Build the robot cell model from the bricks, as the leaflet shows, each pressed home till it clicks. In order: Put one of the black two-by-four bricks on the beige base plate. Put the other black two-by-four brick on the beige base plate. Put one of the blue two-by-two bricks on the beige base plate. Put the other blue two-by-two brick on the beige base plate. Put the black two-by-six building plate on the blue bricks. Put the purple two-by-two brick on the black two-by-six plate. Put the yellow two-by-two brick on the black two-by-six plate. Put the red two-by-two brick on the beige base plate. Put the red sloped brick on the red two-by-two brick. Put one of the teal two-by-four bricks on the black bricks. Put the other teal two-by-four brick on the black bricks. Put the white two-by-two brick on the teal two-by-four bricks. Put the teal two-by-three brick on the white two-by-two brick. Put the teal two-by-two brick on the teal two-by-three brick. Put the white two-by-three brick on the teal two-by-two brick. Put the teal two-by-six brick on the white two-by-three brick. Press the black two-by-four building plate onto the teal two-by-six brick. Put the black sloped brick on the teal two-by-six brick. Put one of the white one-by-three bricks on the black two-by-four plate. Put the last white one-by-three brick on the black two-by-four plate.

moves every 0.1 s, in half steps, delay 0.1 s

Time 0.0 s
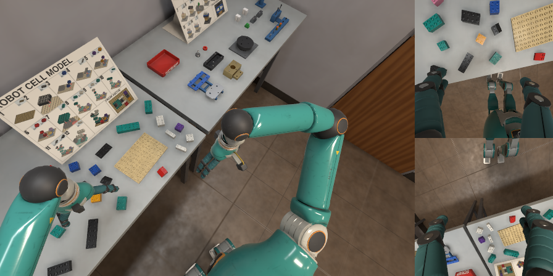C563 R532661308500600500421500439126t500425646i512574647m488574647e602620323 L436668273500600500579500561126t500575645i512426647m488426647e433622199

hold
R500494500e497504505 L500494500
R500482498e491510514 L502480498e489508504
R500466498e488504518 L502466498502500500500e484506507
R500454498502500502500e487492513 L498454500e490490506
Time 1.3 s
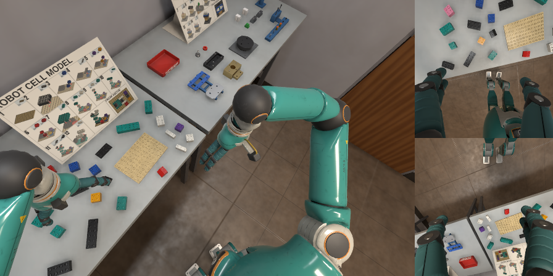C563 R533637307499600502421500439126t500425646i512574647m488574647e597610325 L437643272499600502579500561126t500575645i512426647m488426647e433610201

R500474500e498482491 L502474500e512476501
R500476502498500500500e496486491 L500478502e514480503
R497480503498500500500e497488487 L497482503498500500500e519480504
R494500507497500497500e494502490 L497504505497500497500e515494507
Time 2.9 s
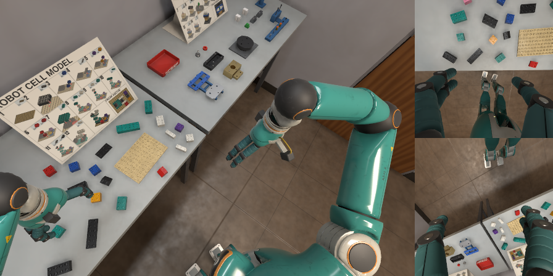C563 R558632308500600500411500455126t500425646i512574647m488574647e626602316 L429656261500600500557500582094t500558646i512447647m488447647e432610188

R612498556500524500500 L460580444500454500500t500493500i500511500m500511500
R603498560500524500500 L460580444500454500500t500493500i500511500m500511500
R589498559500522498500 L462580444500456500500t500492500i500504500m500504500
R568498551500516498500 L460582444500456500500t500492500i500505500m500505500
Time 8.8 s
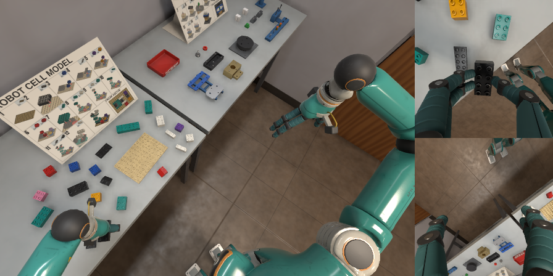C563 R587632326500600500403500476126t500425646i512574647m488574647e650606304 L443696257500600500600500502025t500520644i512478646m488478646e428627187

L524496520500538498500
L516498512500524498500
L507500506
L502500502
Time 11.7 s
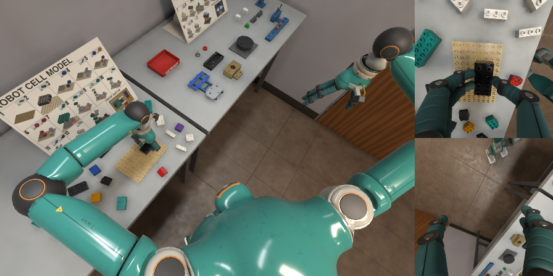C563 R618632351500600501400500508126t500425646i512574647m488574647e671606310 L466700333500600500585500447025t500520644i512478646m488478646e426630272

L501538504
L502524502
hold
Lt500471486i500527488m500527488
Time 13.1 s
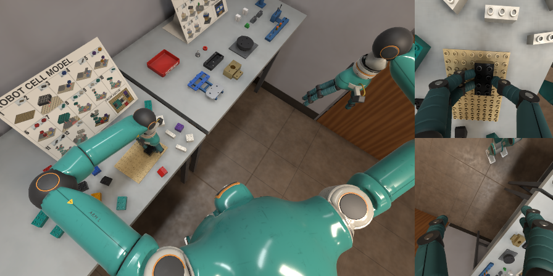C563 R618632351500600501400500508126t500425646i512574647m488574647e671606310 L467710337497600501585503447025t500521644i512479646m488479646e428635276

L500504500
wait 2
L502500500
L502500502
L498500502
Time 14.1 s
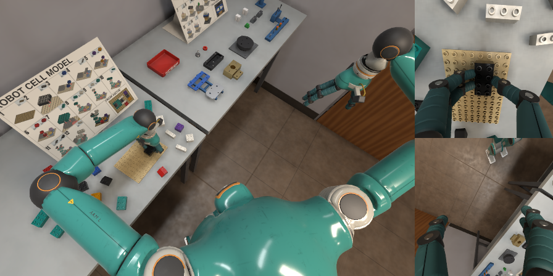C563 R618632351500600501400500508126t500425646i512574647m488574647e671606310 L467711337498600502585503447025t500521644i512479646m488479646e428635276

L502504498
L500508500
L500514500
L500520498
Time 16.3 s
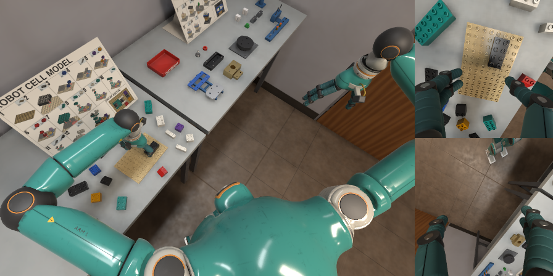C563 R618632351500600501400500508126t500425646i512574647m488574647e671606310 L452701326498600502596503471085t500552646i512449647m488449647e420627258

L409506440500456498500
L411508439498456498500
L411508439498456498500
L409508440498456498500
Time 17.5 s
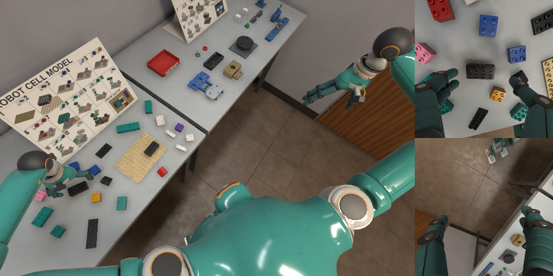C563 R618632351500600501400500508126t500425646i512574647m488574647e671606310 L405704293500600500586500550091t500555645i512447646m488447647e416620224

L500500500
hold
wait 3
L498518498t500491500i500506500m500505500
L497538497498502500500
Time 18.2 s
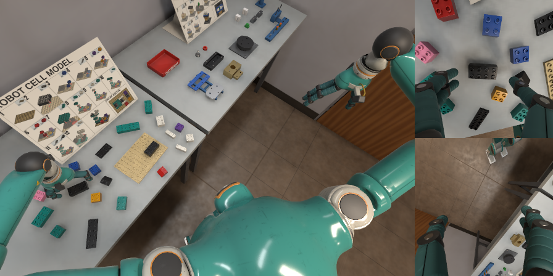C563 R618632351500600501400500508126t500425646i512574647m488574647e671606310 L404704293500600501586500550090t500554645i512447646m488447647e416620224

L497542497t500493500
L500534500t500499500i500506500m500505500
L500518500t500501500i500505500m500505500
Li500505500m500505500
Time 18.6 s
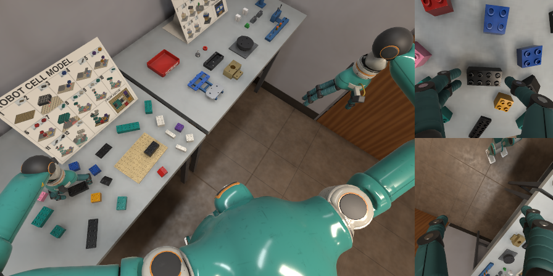C563 R618632351500600501400500508126t500425646i512574647m488574647e671606310 L404712292500600499587500550077t500547646i512454646m488453647e415623226

Lt500498500i500505500m500505500
Lt500497500i500505500m500505500
Lt500496500i500505500m500505500
Lt500497500i500505500m500505500
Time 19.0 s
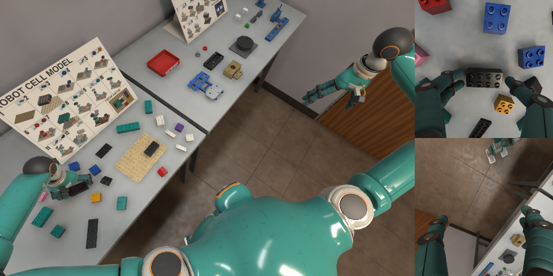C563 R618632351500600501400500508126t500425646i512574647m488574647e671606310 L404713292500600500587500550069t500546646i512459646m488458647e416623226

Lt500495500i500505500m500505500
Lt500495500i500505500m500505500
Lt500495500i500505500m500505500
Lt500501500i500500501m500505500
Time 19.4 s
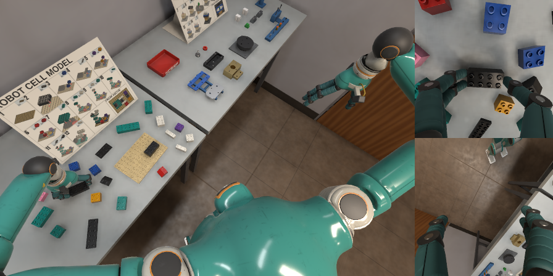C563 R618632351500600501400500508126t500425646i512574647m488574647e671606310 L404713292500600500587500550061t500542646i512464647m488464647e416623226

Lt500487498i500509499m500509499
Lt500473494i500519496m500518496
L500496500t500462488i500527492m500526493
L500478500t500464489
L505460503t500464489i500529492m500529492
L526450520500494500500
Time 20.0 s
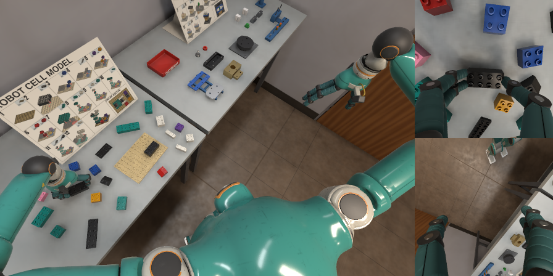C563 R618632351500600501400500508126t500425646i512574647m488574647e671606310 L404709292500600500587500550057t500539645i512465647m488465647e416621225

L552448541500486500500e501486521
L576466561500482500500
L591486570500478500500
L598494574498476500500
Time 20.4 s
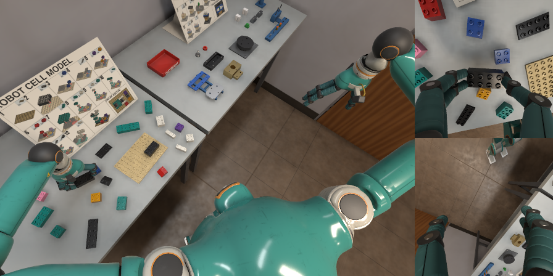C563 R618632351500600501400500508126t500425646i512574647m488574647e671606310 L417701303500600500581500559057t500539645i512465647m488465647e416621234

L598494576500478500500
L598496576500478500500
L596496573500476498500e519514588
L596496575502476498500
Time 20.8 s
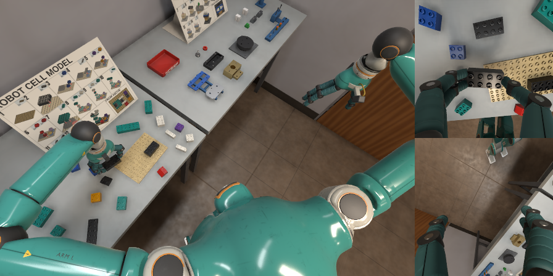C563 R618632351500600501400500508126t500425646i512574647m488574647e671606310 L438700319500600499569500572057t500539645i512465647m488465647e418626253

L596496575502476500500
L585500567500480500500
L575508556500482500500
L547518535502488500500
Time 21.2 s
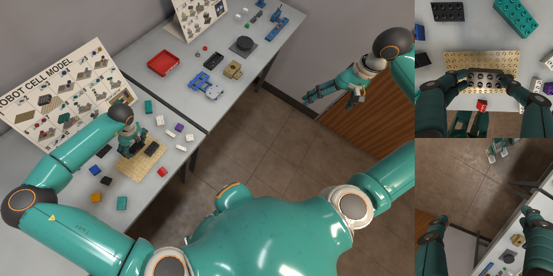C563 R618632351500600501400500508126t500425646i512574647m488574647e671606310 L458700335500600500556500583057t500539645i512465647m488465647e426629272

L521526515
L505520503
L502508500500500498500
hold
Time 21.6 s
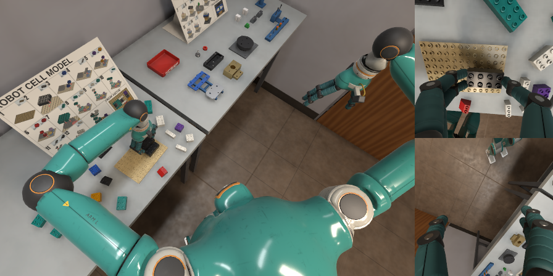C563 R618632351500600501400500508126t500425646i512574647m488574647e671606310 L463704339500600501553499585057t500539645i512465647m488465647e427632274

hold
hold
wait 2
L490502506498498502500
L481506510496498501500
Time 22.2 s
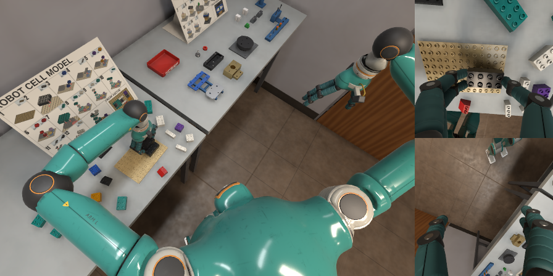C563 R618632351500600501400500508126t500425646i512574647m488574647e671606310 L462704339501600500553499585057t500539645i512465647m488465647e428632275

L485518511
L492530506498500502500
L500528502
L502518498
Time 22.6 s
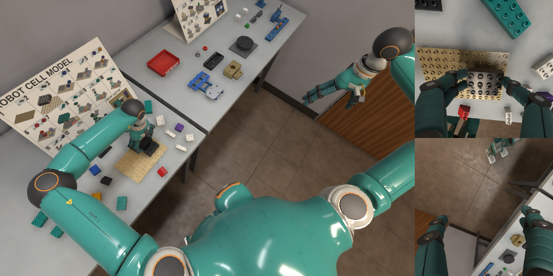C563 R618632351500600501400500508126t500425646i512574647m488574647e671606310 L460708341500600498552502585057t500539645i512465647m488465647e429634276

L502510498
L500508498
hold
L500502500
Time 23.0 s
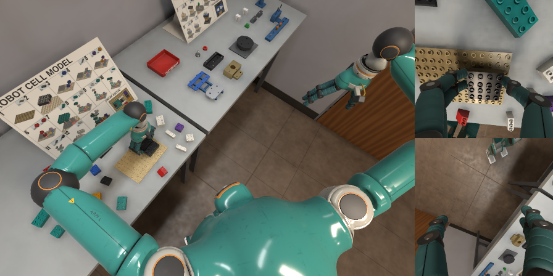C563 R618632351500600501400500508126t500425646i512574647m488574647e671606310 L460710340499600498552502585057t500539645i512465647m488465647e429635276

L502502500
L504502501
L502502502
L497502503
L496500501
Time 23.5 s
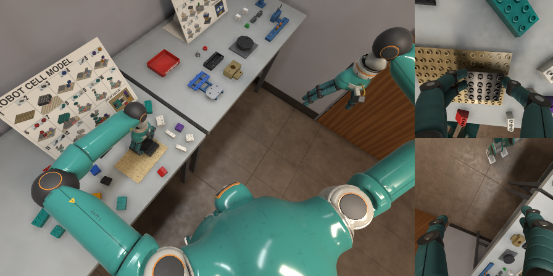C563 R618632351500600500400500508126t500425646i512574647m488574647e671606310 L460711341500600498552502585057t500539645i512465647m488465647e429635277

L497502495
L501502496
L503502497
L502504498
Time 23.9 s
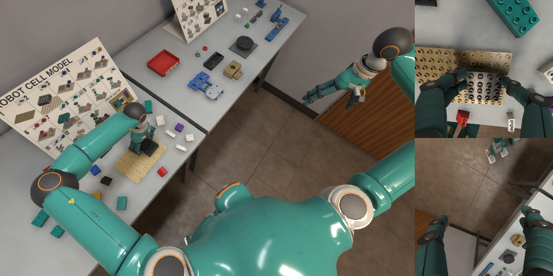C563 R618632351500600501400500508126t500425646i512574647m488574647e671606310 L460711340499600498552502585057t500539645i512465647m488465647e428635276

L500508500
L500514500
L500520500
L498526498
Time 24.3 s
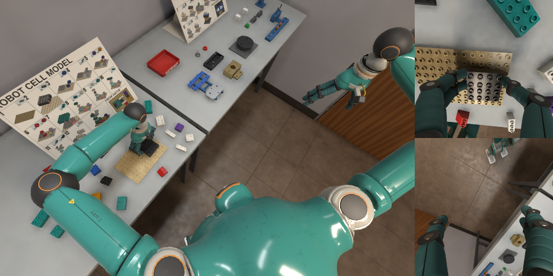C563 R618632351500600501400500508126t500425646i512574647m488574647e671606310 L460711340499600499552502585057t500539645i512465646m488465647e429636276

L498530498
L498526498
hold
hold
L498510498t500481497i500515498m500515498e500496500
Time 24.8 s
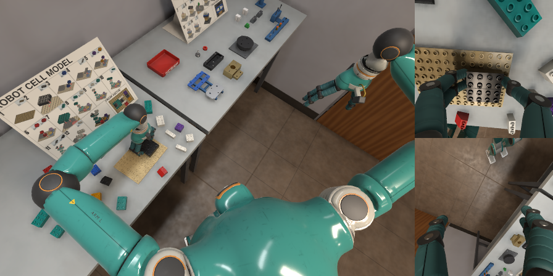C563 R619633351500600500400500508126t500425646i512574647m488574647e671606310 L460712340499600499552501585057t500538645i512465646m488464646e429636276

L498498498t500501500i500501500m500501500
L498496500500500500500t500501500i500499500m500499500
L498494500t500502500i500497500m500497500
L498476500t500502500i500497500m500497500
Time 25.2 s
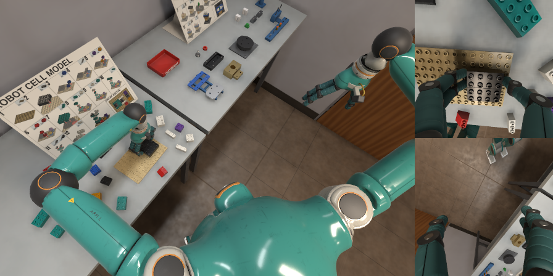C563 R618632351500600501400500508126t500425646i512574647m488574647e671606310 L460711340500600499552502585062t500541645i512463647m488462647e428635276

L495458497t500507500i500491500m500491500
L470452481500504500500
L440460460500510500500t500504501
L412480445500514500500
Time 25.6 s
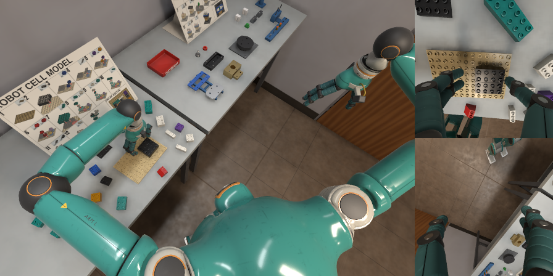C563 R618632351500600501400500508126t500425646i512574647m488574647e671606310 L453702336499600499555501583076t500548645i512455647m488455647e424629269

L396502435500514500500
L394512433500514498500
L396512435500516498500
L401510440500516500500
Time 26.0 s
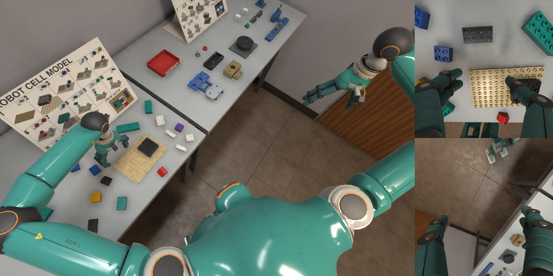C563 R618632351500600501400500508126t500425646i512574647m488574647e671606310 L430703321500600500565500576076t500547646i512454647m488454647e417627250

L412510445500512500500e490482444
L437508461500508500500e494486462
L460504477500506500500
L482502488
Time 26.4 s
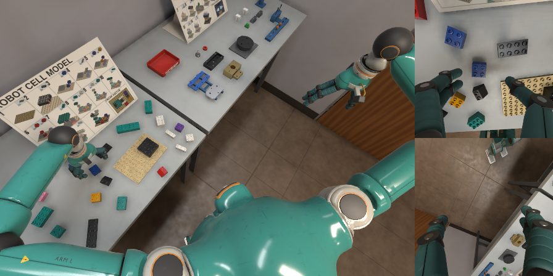C563 R618632351500600501400500508126t500425646i512574647m488574647e671606310 L416704312500600500570500571076t500547646i512454647m488454647e416625241

hold
L500502500
hold
hold
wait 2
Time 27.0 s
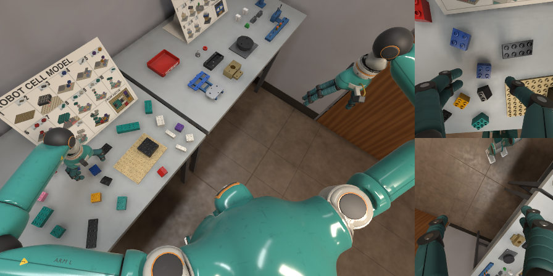C563 R618632351500600501400500508126t500425646i512574647m488574647e671606310 L415704311500600500570500571076t500547646i512454647m488454647e416625240

L500520500500502500500t500495500i500505500m500505500
L500540500
L500542500500502500500i500505500m500505500
L498532502t500496500i500505500m500505500
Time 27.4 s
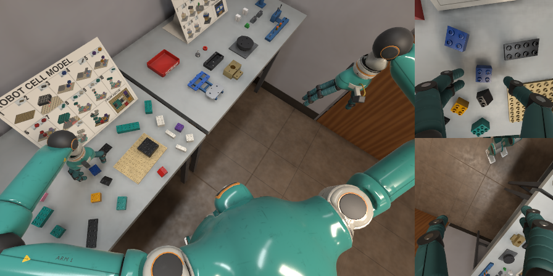C563 R618632351500600501400500508126t500425646i512574647m488574647e671606310 L415711311500600500571500570068t500543646i512458647m488458647e416627241

L500518500t500496500i500505500m500505500
Lt500496500i500505500m500505500
Lt500495500i500505500m500505500
Lt500495500i500505500m500505500
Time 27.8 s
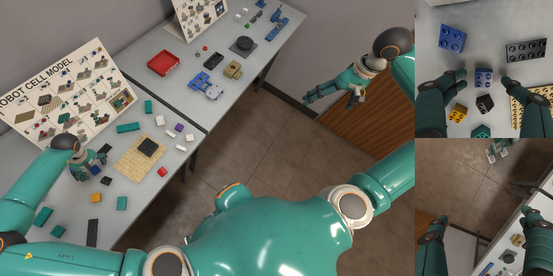C563 R618632351500600501400500508126t500425646i512574647m488574647e671606310 L415713311500600500571500570058t500539646i512463647m488463647e415628242

Lt500495500i500505500m500505500
Lt500495500i500505500m500505500
Lt500494500i500505500m500505500
Lt500494500i500505500m500505500
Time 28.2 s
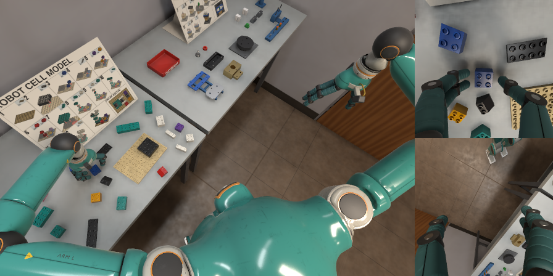C563 R618632351500600501400500508126t500425646i512574647m488574647e671606310 L415713311500600500571500570046t500533646i512469647m488469647e415628242

Lt500494500i500505500m500505500
Lt500494500i500505500m500505500
Lt500494500i500505500m500505500
Lt500494500i500505500m500505500
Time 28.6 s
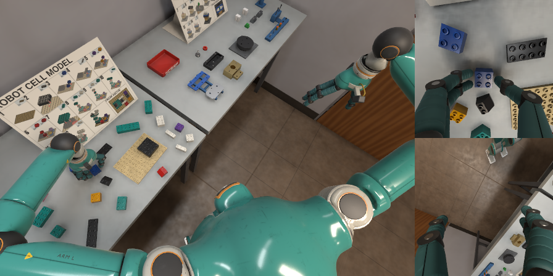C563 R618632351500600501400500508126t500425646i512574647m488574647e671606310 L415713311500600500571500570034t500525646i512475647m488474647e415628242

Lt500494500i500505500m500505500
Lt500497500i500505500m500505500
Lt500493497i500505498m500505498
Lt500480492i500515495m500514495
Lt500469484i500523490m500523490
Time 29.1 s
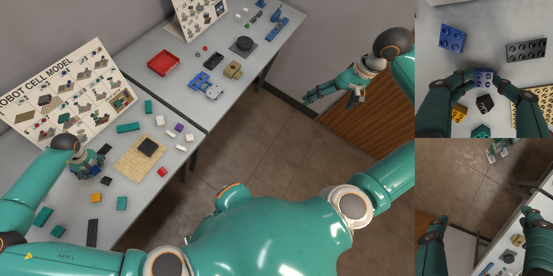C563 R618632351500600501400500508126t500425646i512574647m488574647e671606310 L415713311500600500571500570028t500522646i512478647m488478647e415628242

Lt500467482i500526489m500526489
L500498500
L500482500t500468483i500526489
L504464501
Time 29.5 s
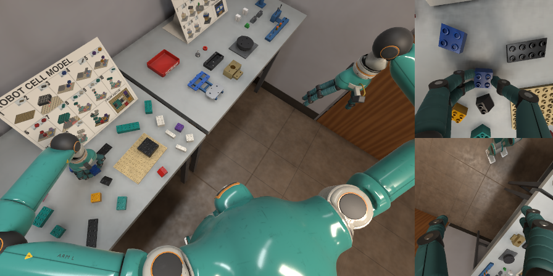C563 R618632351500600501400500508126t500425646i512574647m488574647e671606310 L415712311500600500571500570025t500520645i512478646m488478646e415628241

L525452498500496500500
L552452496500492500500
L581474494500488500500
L604498493500484500500
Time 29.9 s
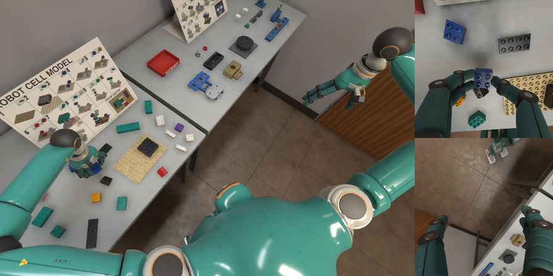C563 R618632351500600501400500508126t500425646i512574647m488574647e671606310 L423703311500600500568500573025t500520645i512478646m488478646e416624240

L613510491498482500500
L609510492500484500500e505504532
L598508494500486500500
L583506494500486498500
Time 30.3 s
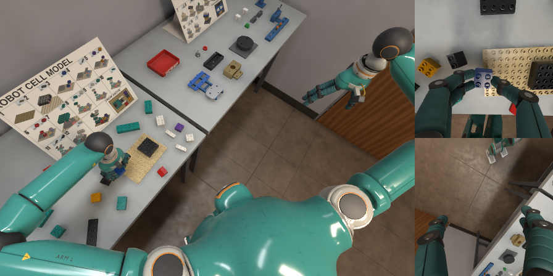C563 R618632351500600501400500508126t500425646i512574647m488574647e671606310 L447704309499600500559500581025t500520645i512478646m488478646e417625246

L561506495500490498500
L538504496500494500500
L519502498
hold
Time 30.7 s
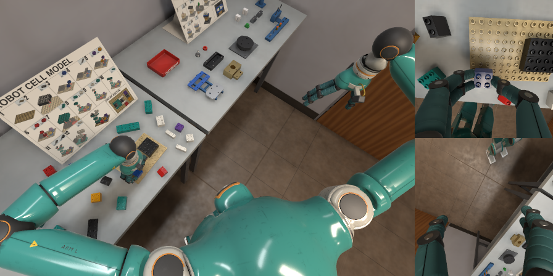C563 R618632351500600500400500508126t500425646i512574647m488574647e671606310 L459705309499600500553500585025t500520645i512478646m488478646e417627251

hold
hold
hold
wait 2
L488510506498500500500
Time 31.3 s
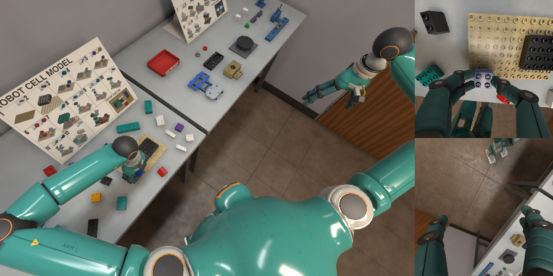C563 R618632351500600501400500508126t500425646i512574647m488574647e671606310 L459705309499600500553500585025t500520645i512478646m488478646e417627251

L479518510496500501500
L484522509496500501500t500469484i500527489m500527489
L490520506498500502500
L497514503
